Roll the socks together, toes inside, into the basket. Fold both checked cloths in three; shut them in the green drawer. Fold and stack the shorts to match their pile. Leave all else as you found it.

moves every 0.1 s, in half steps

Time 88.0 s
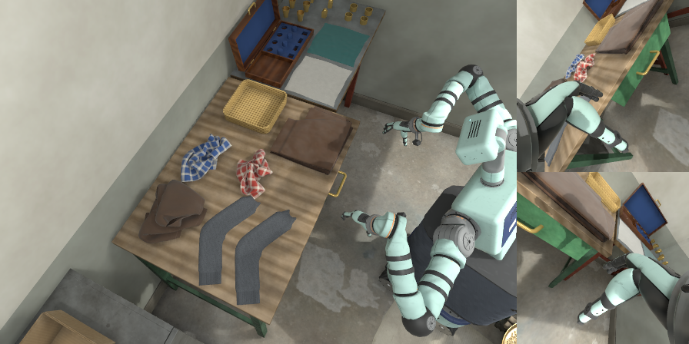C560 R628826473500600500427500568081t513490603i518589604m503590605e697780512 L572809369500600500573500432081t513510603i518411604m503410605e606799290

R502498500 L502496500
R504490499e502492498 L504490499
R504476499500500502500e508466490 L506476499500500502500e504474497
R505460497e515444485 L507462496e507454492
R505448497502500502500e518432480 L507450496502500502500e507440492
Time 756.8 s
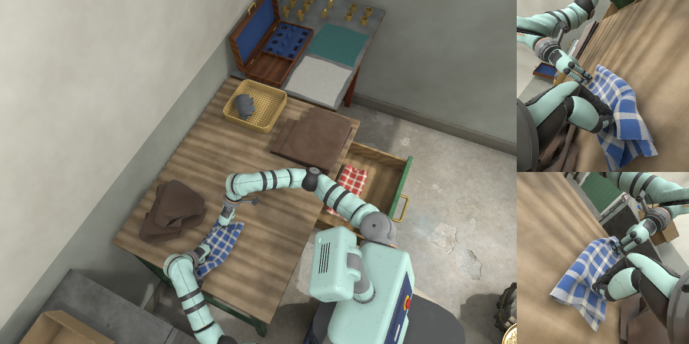C560 R455829380489599503447497415000t511537602i517535603m503536604e537808416 L437829350493599508446503416000t513472604i518462604m503464605e461809270

R502484498 L502484498
R504488497t504517492i499492496m501498497 L504488499
Rt503511495i500496498m500500499 L504492499502500500500
Rt502507496i501498499m499501499
R502498500t501503498i501501500m499501500
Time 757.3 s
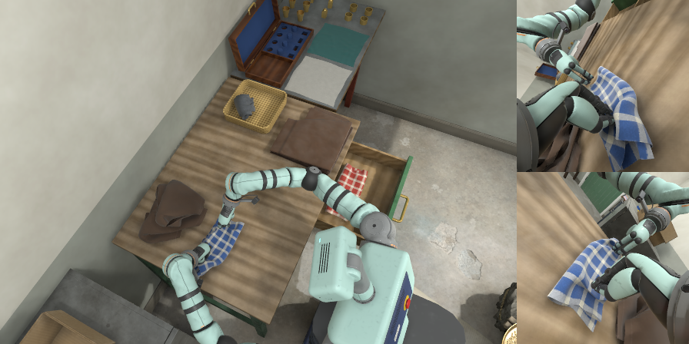C560 R455827380489599503447497415000t511537602i520535603m503539604e537807416 L437827350493599509446504416000t513472604i518462604m503463605e461808270

Rt500496501i500505502m499503501
Rt500496501i500505502
Rm500502501
Rt500498500
hold
Rt501511496i499493497m501496498
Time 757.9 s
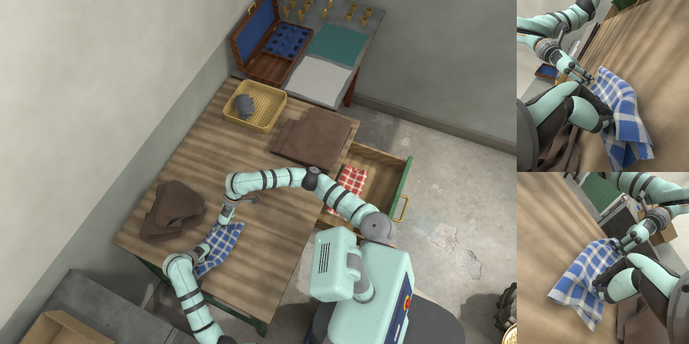C560 R455827380490599503447497415000t511533602i520540605m503541605e537807416 L437827350493599509446504416000t513472604i518462604m503463605e461808270

Rt503522489i498485492m501492495
Rt504526486i497483490m501490494
R504498499t503516491i499489494m502493496
Rt503511494i501494497m501496497 L502500498
R504498501t502494500i504510503m499510501 L502504498
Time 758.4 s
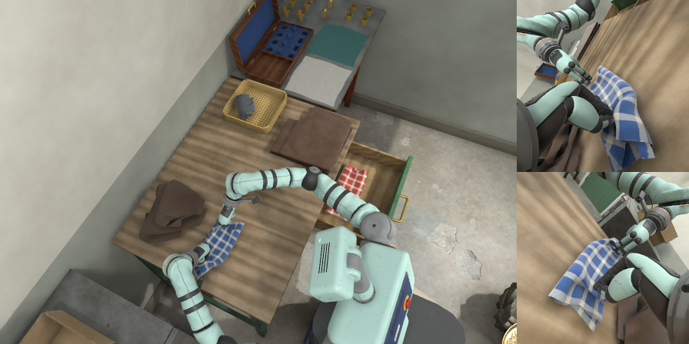C560 R455828380489599503447497415000t508538600i515536603m502542605e537807416 L437828350493599509446504416000t513472604i518462604m503463605e461808270

R505496505t501474503i504528505m498525502 L502510500
R506494507t499468503i505537504m500530502 L502514500
R506496509t501472503i503525502m501518500 L500518498
R508496509t502485501i501515499m501510499 L500518498
R508494509t503494500i500505499m501503499 L502516498
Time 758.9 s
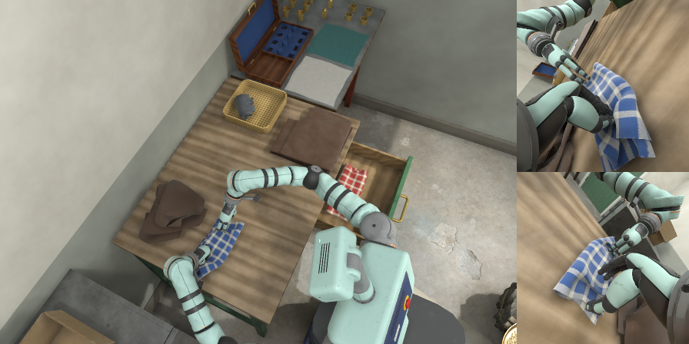C560 R456827382490599503447497415053t510506604i520571607m503571606e538807417 L436833350493599509446504416000t513472604i518462604m503463605e462811269

R506494507t502499500i499503499 L502512500
Rm500501499 L502506500
Ri499500499m500500499
Rt501500500
R502498500
Rt501501501i499499500
L501498496t503472488i497516491m501506496
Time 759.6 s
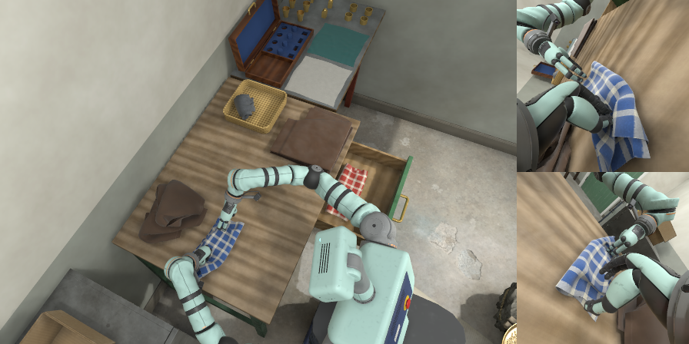C560 R457827383490599503447497415054t512506604i518572606m503572605e539807417 L436834350493599509446504416000t513472604i518462604m503464605e462812269

L498498492t501490497i500496501m500489501
L496498491t500513501i501475503m500473502
L496498491t499522501i500470502m500470501
L498498492t499525501i499474500m500477500
L499498494i499477497m500486499
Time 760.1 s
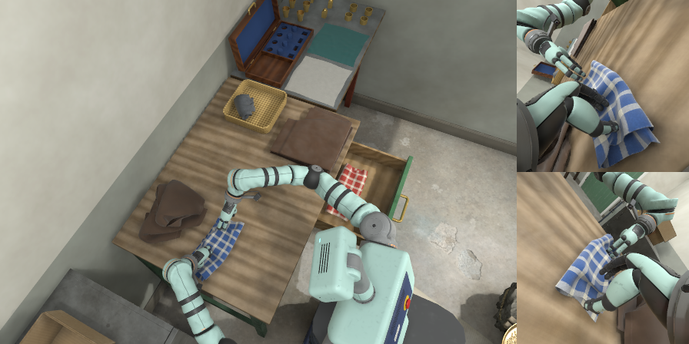C560 R457827383490599503447497415053t512507605i518572606m503572605e539807417 L435835348493599509446504416040t512487605i518435607m503434606e462812268

L498498492t500510499i499487497m500494499
L498498492t501507499i500495499
L498498492
L498496492i500503501
L498498492i500503501
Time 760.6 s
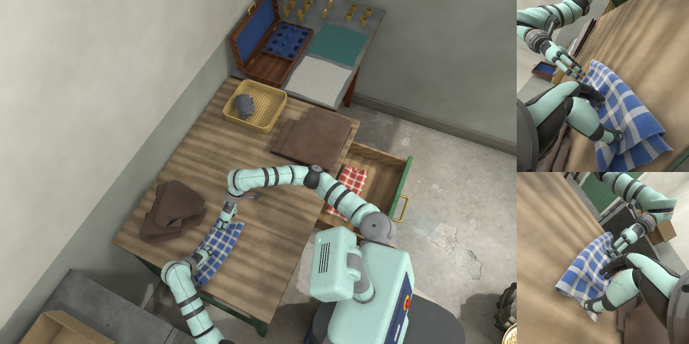C560 R457827383490599503447497415053t512507605i518572606m503572605e539807417 L434835347493599509446504416058t513497604i517425605m503428605e462812267

L498498492t500499500
L498498492t500491501i500505500m500502500
L498498492t500485501i500508500m500504500
L498498492t500498500i501500500m500499500
L499498494t500502500
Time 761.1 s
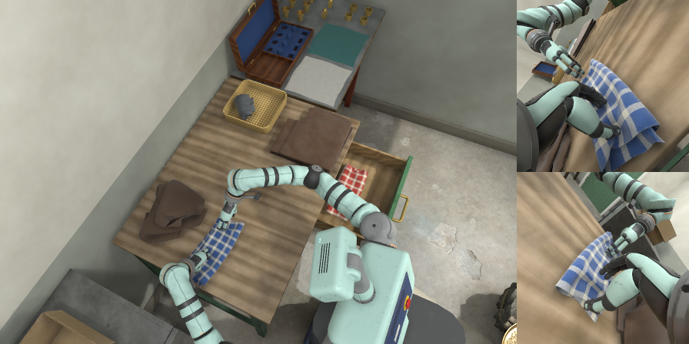C560 R457827383489599503447497415053t512507605i518572606m503572605e539807417 L433835345493599509446504416045t512489605i517432605m503431605e462812266

L499498494t500505500i500496500
Lt500505500
Lt501504500
L502500498
Lt501503500
L502498498
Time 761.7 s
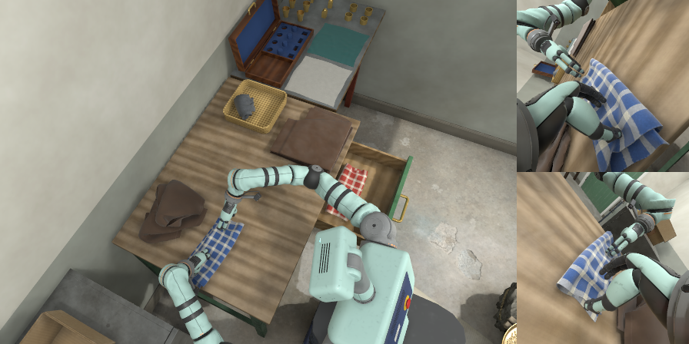C560 R457827383489599503447497415053t512507605i518572606m503572605e539807417 L433835344493599509446504416054t512494604i517428605m503428605e461812266

hold
hold
L502494500t501501500
L502488500
L504482499
L506476501t500499500
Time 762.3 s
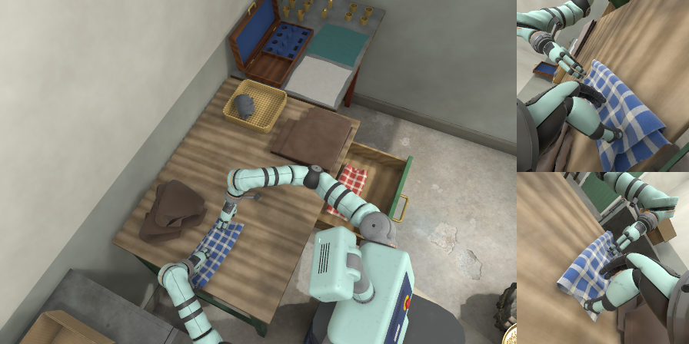C560 R456827383490599503447497415053t512507605i518572606m503572605e539807417 L433832344493599509446504416054t513495605i517428605m503428605e461811266

L506474501
L504476501
L504480501
L504484499
hold
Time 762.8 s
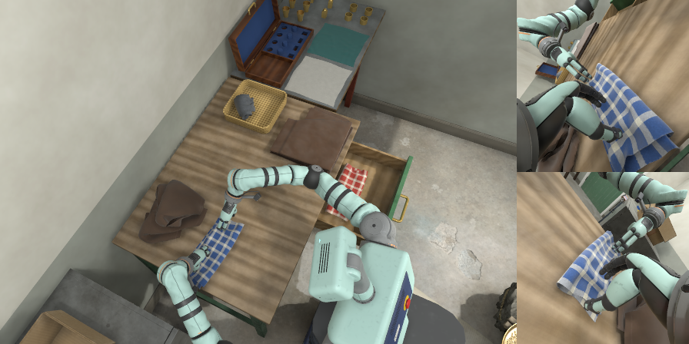C560 R456827383490599503447497415053t512507605i518572606m503572605e539807417 L433828345493599509446504416054t513494605i517428605m503428605e461808266

hold
hold
R499498494i500501500 L499498496t500499500
R494500489t501508500i500495500m501497500 L494500491t500490500i500506500m500503500
R490502484t500501500i500499500m500498500 L491502488t500498500i500502500m500502500
R488506482t501505500i500497500m500498500 L491506486t500492500i500505500m500504500
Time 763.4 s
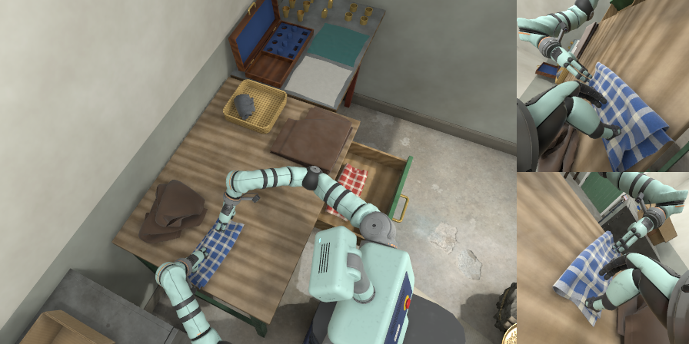C560 R455828381490599503447497415047t513511605i518569606m503570605e537807416 L432828343493599509446504416046t513489605i517432605m503430605e461808266

R491510486t500499500i500500499m500499500 L492508489t499501500i500499500m500501500
R494514491 L495512495
R497518496 L498514498
R500518498 L498516500t500502500
R500514498i500500501 L500514500
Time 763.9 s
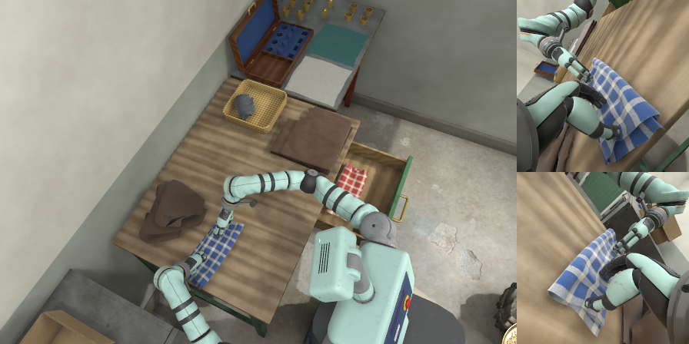C560 R453833379490599503447497415047t513510605i518569605m503570605e536809414 L430833342493599509446504416046t513490605i517431605m503431605e461810265

R500512500 L502510500
R502506500
hold
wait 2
L502500498
R502502500t500499499 L502502498
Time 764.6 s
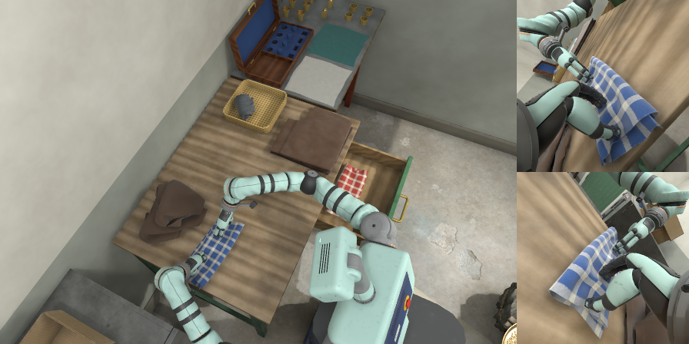C560 R452834379490599503447497415047t512510605i518569606m503570605e536810414 L430834342493599509446504416047t512490605i517431605m503431605e461811265

R502504500 L502502500500498498500
L500504500
Rt501500500 L500504500500500500500
hold
R500504502 Lt502500500
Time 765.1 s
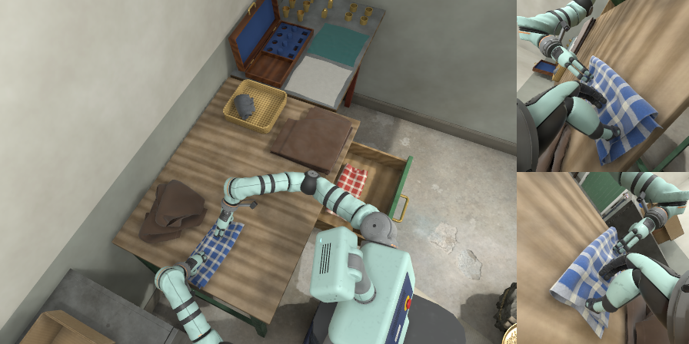C560 R453835379489599503447497415047t512510604i518569606m503570605e536811414 L430835342493599508447503416047t512490604i517431605m503431605e461811266

Rt502500501
hold
Rt502499501
hold
R500504498t501505500i500496500m500495500 L502502502t501495500i500505500m500505500
R499504494t500505500 L505504503
R496504493t500505500i500495500m500495500 L505504505i500505500m500505500
R496504493i500495500m500495500 L506502507t501495500i500505500m500505500
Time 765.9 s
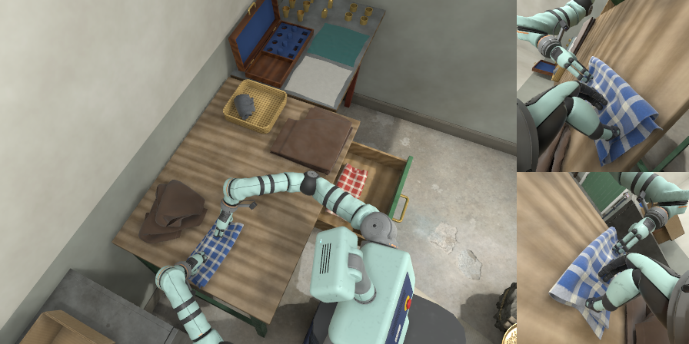C560 R452835378490599503447497415042t512510604i518565606m503565605e535810413 L430835343493599508447503416042t512490604i517435605m503435605e461811266

R497504495t501505500i500494500m500495500 L506502507i500505500m500505500
R497504495t501501500i500494500m500495500 L506504507t501495500i500506500m500505500
R498504492t501500500i500493500m500495500 L505504505t501495500i500506500m500505500
R498502492i500493500m500495500 L505504505i500506500m500505500
R497502495i500493499m500495500 L506504507t501494500i500506500m500505500
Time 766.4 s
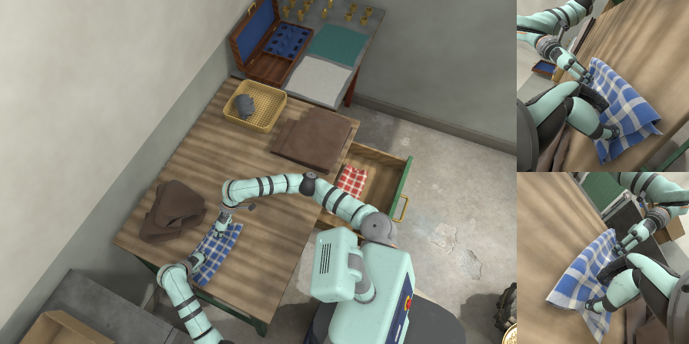C560 R451835377490599503447497415037t511508604i517557606m504557605e534810412 L431835344493599508447503416033t511489604i517443606m503443605e461811267

R497504495t502502500i500492499m500495500 L506504507i500506500m500505500
R497504495i500493499m500495500 L506502507i500507500m500505500
R497502495t502502500i500494500m500495500 L506504507t502493500i500507499m500505500
R497502495i500494500m500495500 L505504505i500507499m500505500
R497504495i500494500m500495500 L505504505t502493500i500507500m500505500
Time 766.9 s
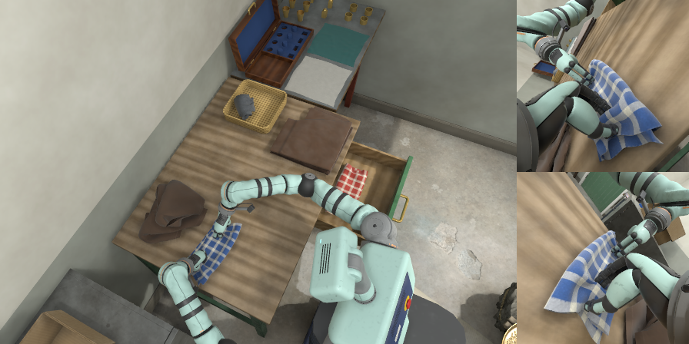C560 R450835375490599503447497415031t511506604i518549606m504550606e533810411 L432835346493599508447503416023t511486605i517452605m503450605e462811268

R499504494i500493500m500494500 L505504505t501493500m500505500
R499504494i500493499m500494500 L505504505t501492500i500507499m500505500
R497504496i500493498m500494499 Lt501492500i500506498m500505500
R500504498i500494498m500494499 L502504502t501494500m500506500
Rt501511500m500498499 Lt501497500m500506500
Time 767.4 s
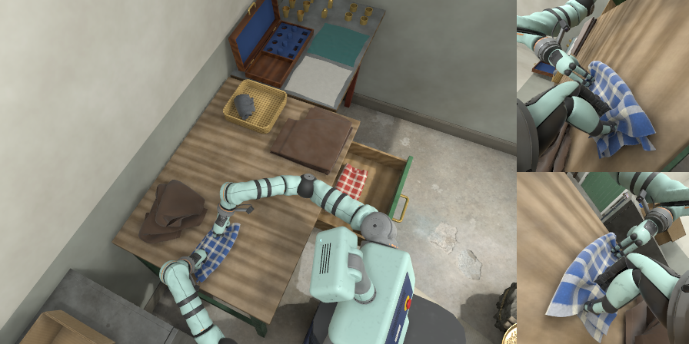C560 R449835374490599503447497415023t512505604i518540605m503541605e532810410 L433835347493599509447503416011t511482605i518459605m503458606e462811269

Rt502525497i499490495m500495497 Lt502488498i500503499m500502499
Rt503537492i497483491m501492495 L500506500t503475493i499512495m501506496
Rt504537489i498481489m501489495 Lt505464487i497519490m501509494
Ri498484490m502490496 Lt506464484i498522488m501510494
Rt504530488
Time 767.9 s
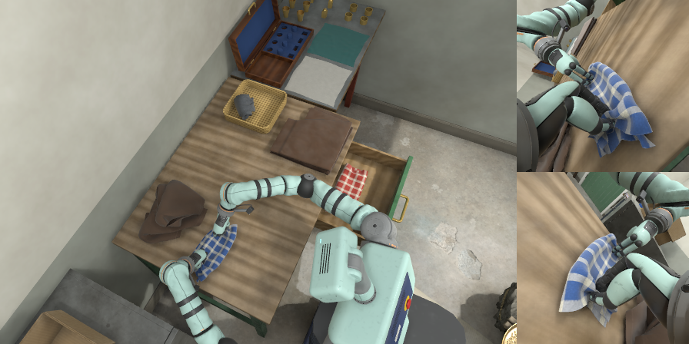C560 R449835374490599503447497415001t512521604i517533602m504535603e532810410 L433835347493599509447504416001t511477604i517463604m504462604e462812269

Rt505531487 Lt506465484m500509495
R500502500t505532487 L502504500t506464483i497517489m501509495
R502498500 L502500500m501510495
R502492502 L502494498t506463483
R502484502t505532487 L502486498
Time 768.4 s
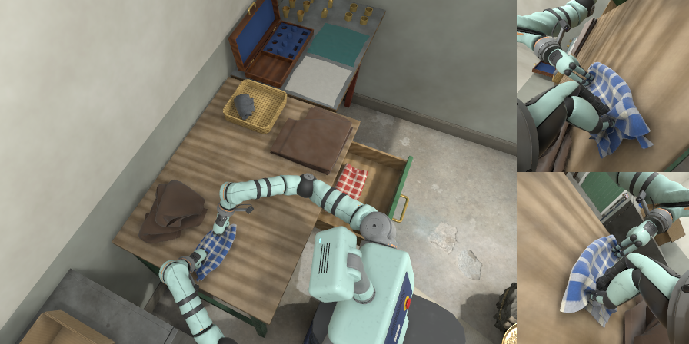C560 R449834374490599503447497415000t512522604i517534602m503535604e532810410 L433834347493599509447504416000t512476605i517465603m503463604e462811269

R504478501 L504478497
R508474498 L508474498t505463483
R508472498498498500500 L510474498
R506474499500498500500 L508474498498498500500
R506476499 L508476498
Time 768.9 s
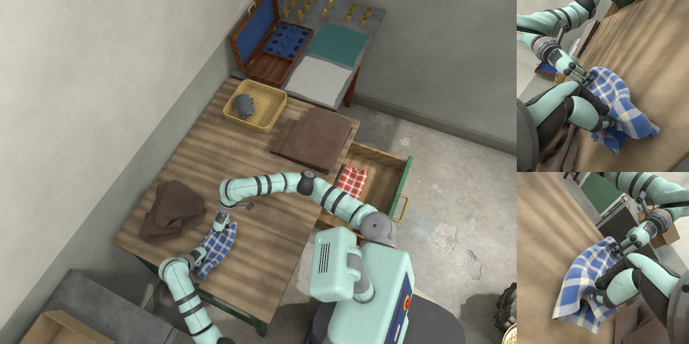C560 R450827374489599503448497415000t512522604i517534603m503535604e532807411 L434828347493599508447503415000t512475605i518464603m503462605e461808268

R508476500 L510476498498498500500
R510476500500498500500 L512476498
R510476498 L512476498500498500500
R510478498 L510478498500498500500
R510484498502500500500 L508484498
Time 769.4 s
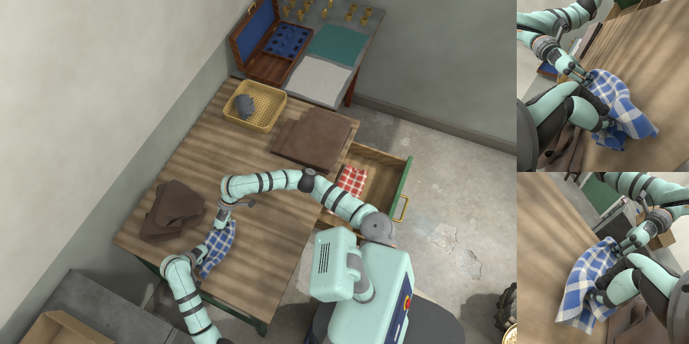C560 R452822374489599503449497414000t512522604i517534603m503535604e533803412 L436822347493599507449502414000t512475605i518464603m503462605e460805268

R506488499 L508488498500498500500
hold
hold
R504498499
hold
hold
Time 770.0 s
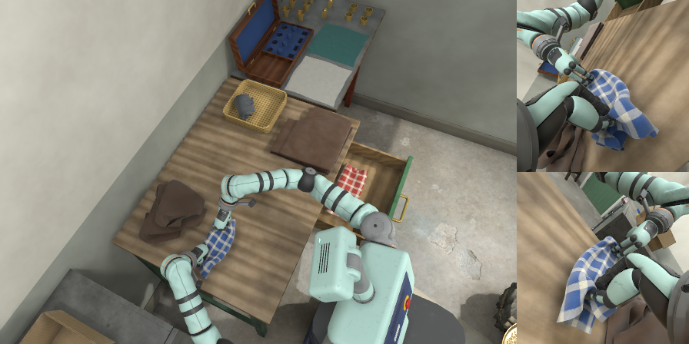C560 R453821374490599503449497414000t512523604i517535603m503535604e533803412 L437821347493599507449502414000t512475605i518464603m503462605e460805267

hold
hold
hold
hold
Lt505464482
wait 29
R504490499500498500500 L505490497
R506482499 L507482496
R510476498500498500500 L511474496500498500500
R514472497500496500500 L515472495500496500500
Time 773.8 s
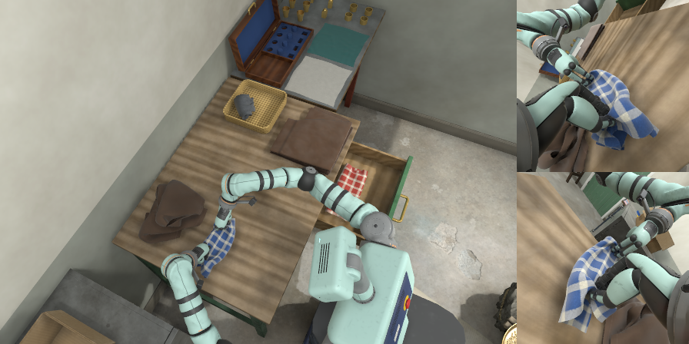C560 R454818374490599503450497413000t512523604i517535603m503535604e533801413 L438818346493599507450502413000t512475605i518464603m503462605e460803266

R516472497500496500500 L519472494500496500500
R520474496500496500500 L523474493498496500500
R522476495 L525476493
R523478495502498498500 L525478493500498500500
R525480493 L527480490500498500500
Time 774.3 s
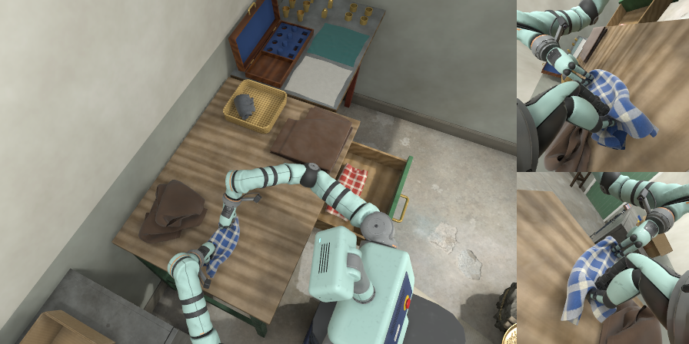C560 R459812372490599503453498412000t512523604i517535603m503535604e534798415 L444812345492599506453502412000t512475605i518464603m503462605e459800263

R527480492500498500500 L529480490
R529482492500498500500 L530482489498498500500
R531484491 L532484489
R533486491 L534484489
R535488491500498498500 L537486490
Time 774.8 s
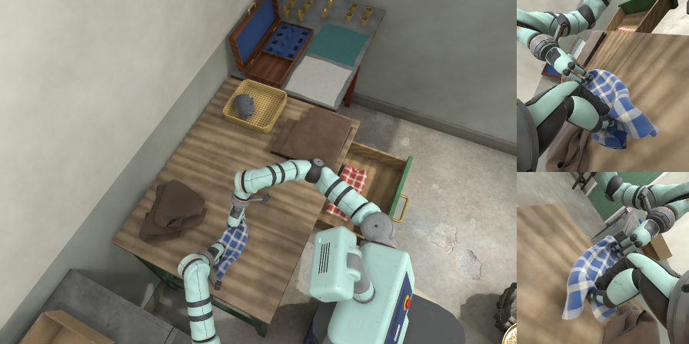C560 R467808370490599504454499411000t512523604i517535603m503535604e538796418 L453808342491599505454500411000t512475605i518464603m503462605e459799259

R535490491 L537490490500498500500
R533492491502498500500 L532492489
R529494492502498500500 L529494490
R521496494 L521496492
R512496498 L511498496
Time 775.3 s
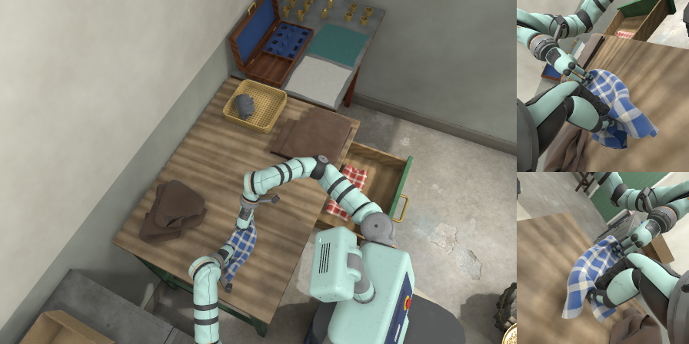C560 R474807368490599504455499411000t512523604i517535603m503535604e542795421 L460807340491599505455500411000t512475605i518464603m503462605e459798255

hold
hold
hold
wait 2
B493498500
B480495500
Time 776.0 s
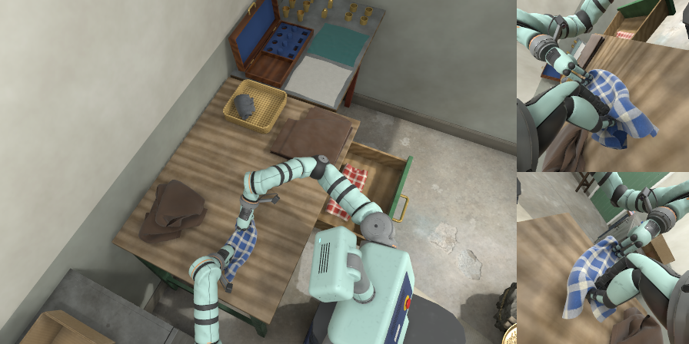C560 R474807368491599504455500411000t512523604i517535603m503535604e544795421 L460808340492600505455501411000t512475605i518464603m503462605e460798255

B466491500
B455488501
L512490498 B448487501
B446487500
B449487500
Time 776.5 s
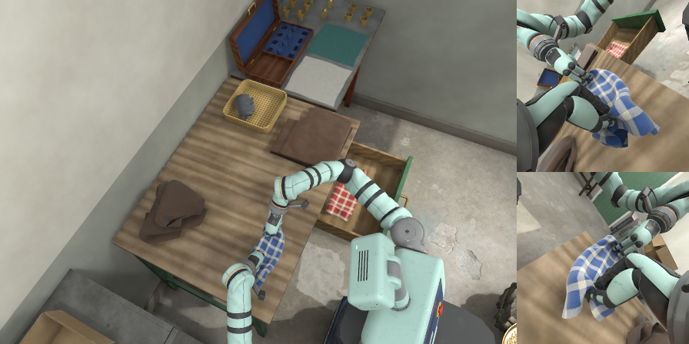C560 R501806362490599504455499411000t512523604i517535603m503535604e569795416 L487806334491599505455500411000t512475605i518464603m503462605e485798249

B456488500
B467491500
R498500500 B481495500
B494496500
B500488500
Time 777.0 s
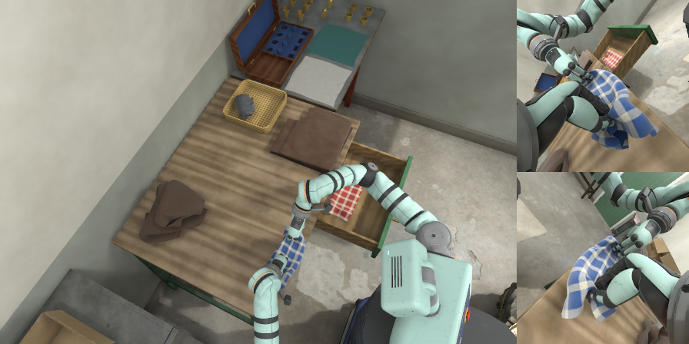C560 R516807359490599504455499411000t512523604i517535603m503535604e584795413 L502807331491599505455500411000t512475605i518464603m503462605e501798247

B501475501
B501463501
B500452500
B500444500
B500441501
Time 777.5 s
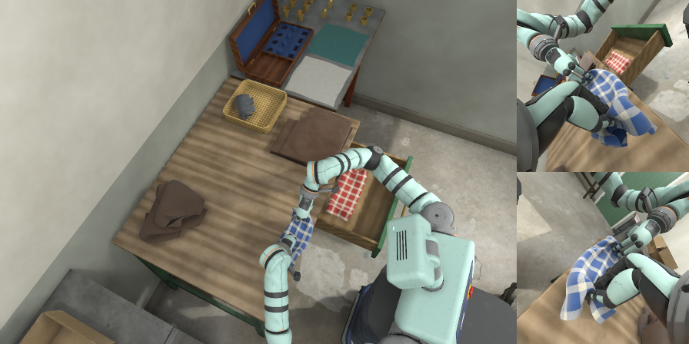C560 R526807379490599504455499410000t512523604i517535603m503535604e594795433 L512807351491599505455500411000t512475605i518464603m503462605e510798267

B500441501
B500445501
B501452501
B500462500
B500474500
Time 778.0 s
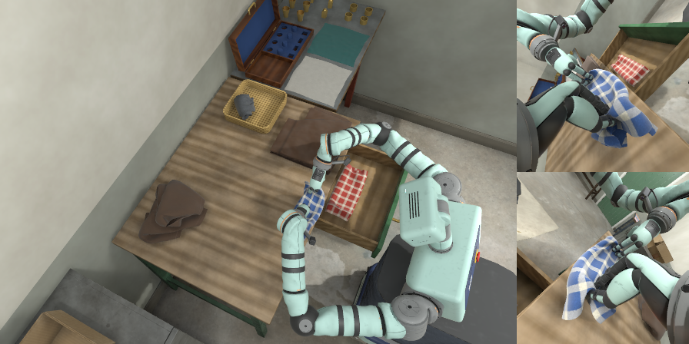C560 R538807405490599504456499410000t512523604i517535603m503535604e605795458 L524807377491599504456500410000t512474605i518464603m503462605e523798291

B500487500
hold
hold
hold
hold
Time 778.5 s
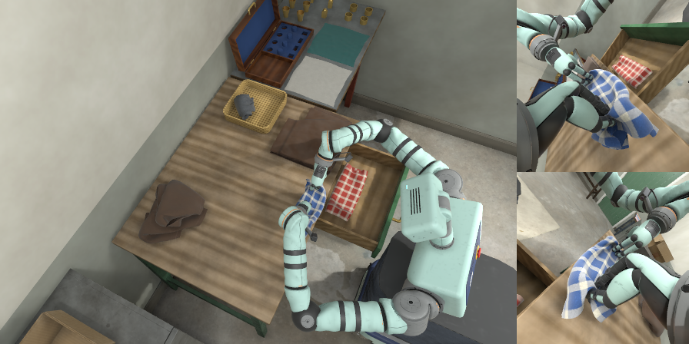C560 R539807406490599504456500410000t512523604i517535603m503535604e607795461 L525807378491599505456501410000t512474605i518464603m503462605e524798294

hold
hold
hold
R504496497 L504498497
R516498499 L516498499
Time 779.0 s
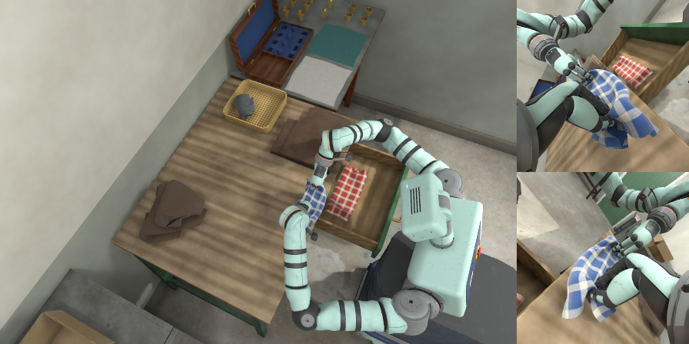C560 R539807407490599504456499410000t512523604i517535603m503535604e607795461 L525807379491599505456501410000t512474605i518464603m503462605e524798294

R531498500500500502500 L531496500500500502500
R545498501 L545496501
R556498503500500502500 L555498501502500502500
R562500505501500504500 L562502503503500504500
R565502509 L563502507503500504500
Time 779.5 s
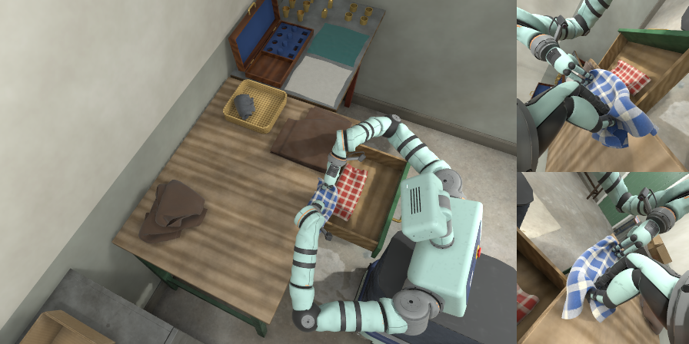C560 R549807407488599505456499410000t512523604i517535603m503535604e617795467 L535807379489599506456501410000t512474605i518464603m503462605e524798293

R562504512500500502500 L562502512
R559504516 L558504514502502502500
R554504521500500502500 L553504519504500501500
R548506525 L550506524502500502500
R545510529500500500500 L547508529502500502500
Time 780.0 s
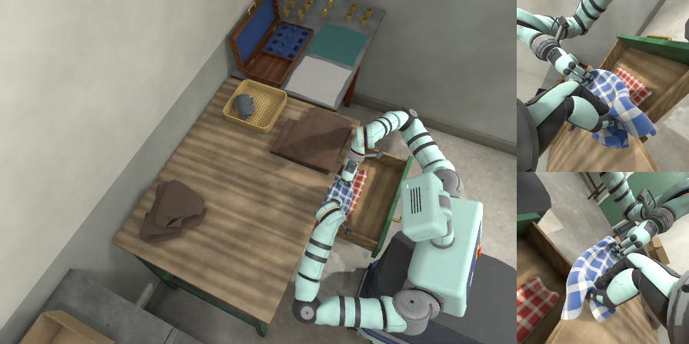C560 R566809413484599505455498410000t512523604i517535603m503535604e633796473 L552809385486599509456502410000t512474605i518464603m503462605e524798300

R544512536500500502500 L544512534
R543514538 L540514536502500500500e508520547
R541516540500500500500 L541518538504500499500
R542520542500500500500 L542520542504500501500
R542522542500500502500e571502497 L540522543
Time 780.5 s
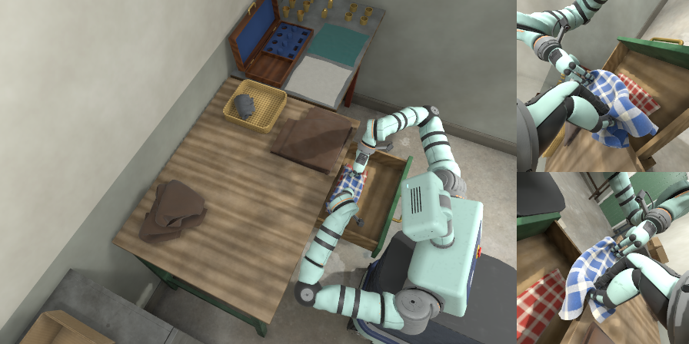C560 R576814423483598505455496411000t512523604i517535603m503535604e654795475 L563814395486598511456503410000t512474605i518464603m503462605e527801313

R540522545 L540522543502500502500
R540522545500500500500 L542522542504500501500
R544522542500500500500 L541522540
R543522540500500500500 L541522538
R543522538 L541522538502500500500
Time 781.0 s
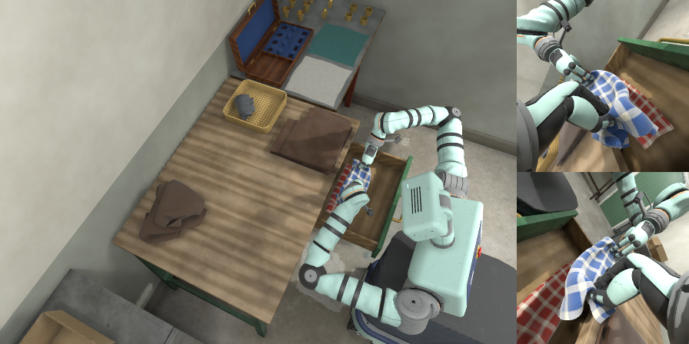C560 R588821436480598504456495410000t512523604i517535603m503535604e674796473 L575821408485598512456504411000t512474605i518464603m503462605e532804326

R545524538500500498500 L540522536
R544524536 L540522534502500498500e527524541
R544522534 L542522534e529524541
R542524534501500496500 L542524534500500498500e531520540
R542524534 L542524534
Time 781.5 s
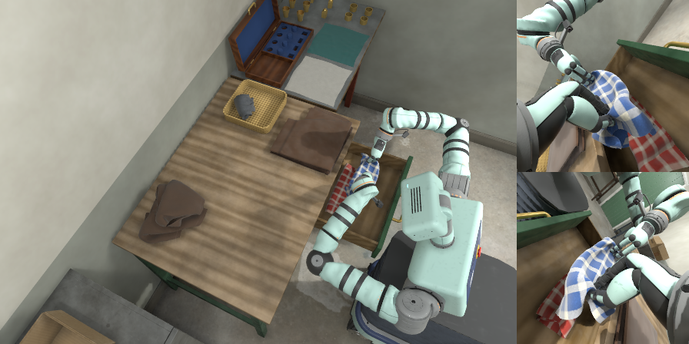C560 R599828446481598503456494411000t512523604i517535603m503535604e685809468 L585828418486598512455505411000t512474605i518464603m503462605e539808338

R544524534499500496500 L542524534
R544524534 L542524534
R539524531 L539524531500500498500
R536522527502500498500 L536522527
R529516520501500496500 L529516520
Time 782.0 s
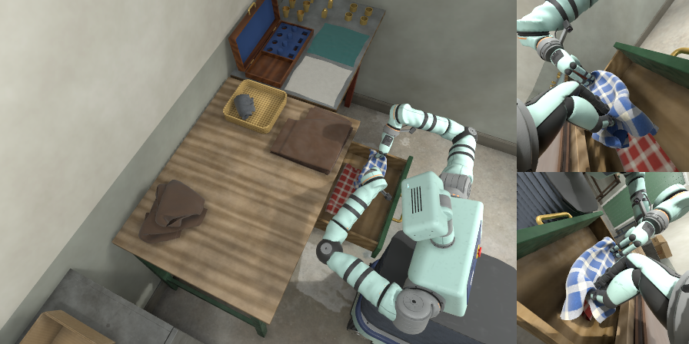C560 R611836457482598502456494411000t512523604i517535603m503535604e694816463 L597836429488599511455505411000t512474605i518464603m503462605e548812347

R521510514 L521510514
R511502506 L509506506
R504498499
hold
hold
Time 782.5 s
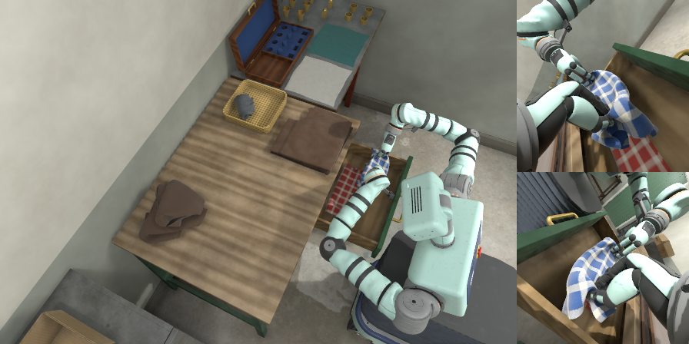C560 R614838459484599502456495411000t512523604i517535603m503535604e695817462 L600838431488599512455505411000t512474605i518464603m503462605e550813349

L502496498
hold
R501498496 L501498496
R501504494 L500504492500500498500
R502510491500500498500 L500510490
R501512487497500496500 L501514487500500498500
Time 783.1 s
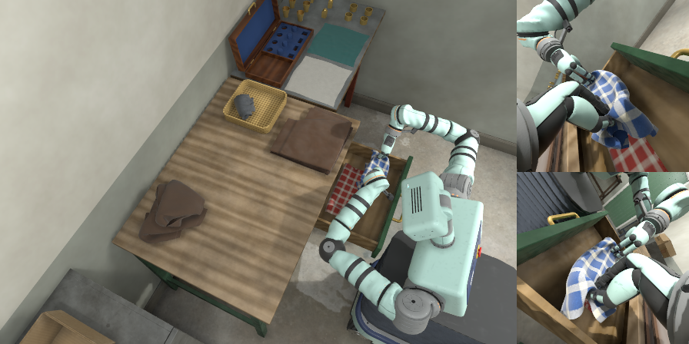C560 R614840458485599502456495411000t512523604i517535603m503535604e696817461 L600840430489599511456505411000t512474605i518464603m503462605e550814349

R501514484 L503516483499500496500
R502516481499500496500 L502518481497500496500
R502516481499500496500 L502516479497500496500
R502516479499500496500 L501516477497502495500
R501516477499500494500 L499516478497500495500
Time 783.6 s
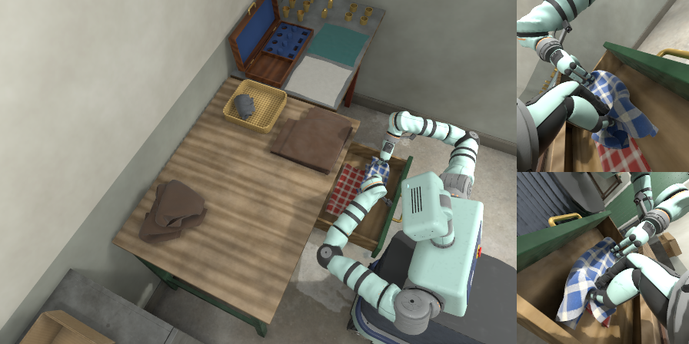C560 R614846453489599501455495411000t512523604i517535603m503535604e696819460 L600846425493599509455505411000t512474605i518464603m503462605e548819345

R501514477499500494500e494514499 L501514477497500496500
R501514477497500496500e495516497 L501514477495500497500
R501514477497500496500 L501514477495500497500
R501512475499500496500 L501514475497500496500
R501512475499500496500 L501512473497500495500
